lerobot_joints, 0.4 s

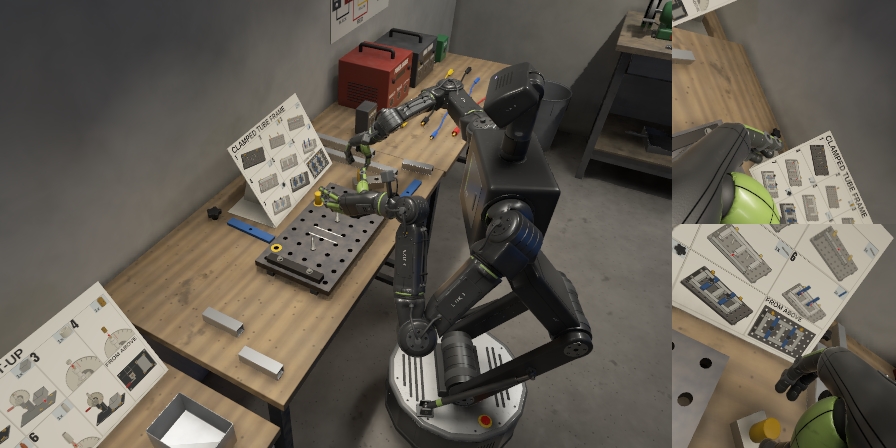R joints 75 80 -76 130 50 -87 86, 411 -367 930, 0 0 -100, 82 -57 0, 46, tips 15 16 124, 23 77 125, 6 78 125, -10 40 66, -21 39 60. L joints 42 27 -24 142 34 -83 134, 442 40 1143, 37 -93 -4, -86 -35 36, 96, tips 15 12 123, 21 -106 124, 4 -106 125, -13 -107 122, -28 -104 102. Torso joints 381. Base. Camera 388 1079 1892, 5 -76 -65, -100 -7 1
{"right_j1.pos": 74.7, "right_j2.pos": 80.4, "right_j3.pos": -76.5, "right_j4.pos": 130.5, "right_j5.pos": 50.0, "right_j6.pos": -87.1, "right_j7.pos": 85.5, "right_grip.pos": 48, "right_thumb_x.pos": 15.0, "right_thumb_y.pos": 16.3, "right_thumb_z.pos": 124.5, "right_index_x.pos": 23.5, "right_index_y.pos": 77.4, "right_index_z.pos": 125.1, "right_middle_x.pos": 6.2, "right_middle_y.pos": 77.5, "right_middle_z.pos": 125.0, "right_ring_x.pos": -9.8, "right_ring_y.pos": 39.9, "right_ring_z.pos": 66.3, "right_little_x.pos": -21.0, "right_little_y.pos": 39.4, "right_little_z.pos": 59.9, "left_j1.pos": 41.9, "left_j2.pos": 26.6, "left_j3.pos": -24.2, "left_j4.pos": 141.5, "left_j5.pos": 33.6, "left_j6.pos": -82.5, "left_j7.pos": 134.0, "left_grip.pos": 100, "left_thumb_x.pos": 15.0, "left_thumb_y.pos": 12.0, "left_thumb_z.pos": 123.1, "left_index_x.pos": 21.1, "left_index_y.pos": -105.6, "left_index_z.pos": 124.2, "left_middle_x.pos": 4.0, "left_middle_y.pos": -106.2, "left_middle_z.pos": 125.3, "left_ring_x.pos": -12.6, "left_ring_y.pos": -106.9, "left_ring_z.pos": 121.5, "left_little_x.pos": -28.1, "left_little_y.pos": -104.4, "left_little_z.pos": 102.2, "t1.pos": 380.7, "forward.pos": 0.0, "left.pos": 0.0, "turn_left.pos": 0.0}

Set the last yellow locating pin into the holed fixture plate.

{"right_j1.pos": 72.0, "right_j2.pos": 82.8, "right_j3.pos": -77.9, "right_j4.pos": 131.0, "right_j5.pos": 47.5, "right_j6.pos": -83.5, "right_j7.pos": 86.1, "right_grip.pos": 48, "right_thumb_x.pos": 14.9, "right_thumb_y.pos": 16.8, "right_thumb_z.pos": 124.6, "right_index_x.pos": 23.3, "right_index_y.pos": 76.9, "right_index_z.pos": 125.3, "right_middle_x.pos": 6.1, "right_middle_y.pos": 76.7, "right_middle_z.pos": 125.1, "right_ring_x.pos": -9.9, "right_ring_y.pos": 39.8, "right_ring_z.pos": 66.3, "right_little_x.pos": -21.7, "right_little_y.pos": 39.5, "right_little_z.pos": 59.5, "left_j1.pos": 41.8, "left_j2.pos": 26.6, "left_j3.pos": -24.1, "left_j4.pos": 141.5, "left_j5.pos": 33.6, "left_j6.pos": -82.4, "left_j7.pos": 134.0, "left_grip.pos": 100, "left_thumb_x.pos": 15.0, "left_thumb_y.pos": 12.0, "left_thumb_z.pos": 123.1, "left_index_x.pos": 21.1, "left_index_y.pos": -105.6, "left_index_z.pos": 124.2, "left_middle_x.pos": 4.0, "left_middle_y.pos": -106.2, "left_middle_z.pos": 125.3, "left_ring_x.pos": -12.6, "left_ring_y.pos": -106.9, "left_ring_z.pos": 121.5, "left_little_x.pos": -28.2, "left_little_y.pos": -104.4, "left_little_z.pos": 102.2, "t1.pos": 380.8, "forward.pos": 0.0, "left.pos": -0.1, "turn_left.pos": 0.0}
